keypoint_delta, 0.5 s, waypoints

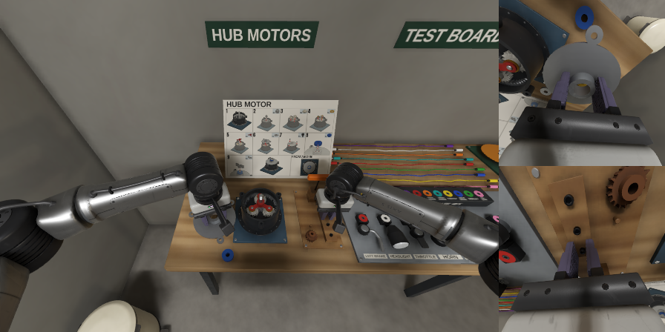R 255 578 342, 0 100 0, -100 0 1, 16. L -99 490 284, 0 100 0, -94 0 -35, 39. Base. Head 0 46. Camera 611, 0 72 70, 100 0 0

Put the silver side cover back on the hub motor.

R500500500 L623441552534500519464500479 B500500500
